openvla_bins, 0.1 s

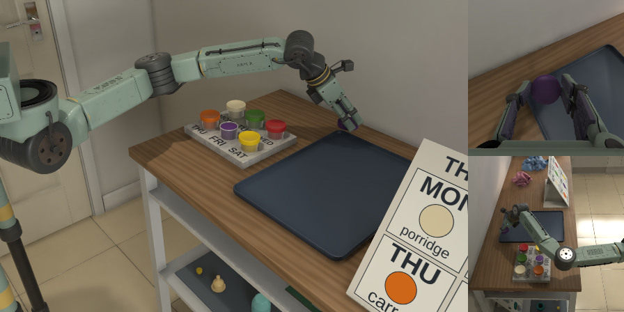R 301 -105 1166, 60 59 54, 22 52 -82, 55. Base. Camera 629, 0 -84 -54

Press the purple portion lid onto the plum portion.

111 124 126 128 121 124 92 128 128 128
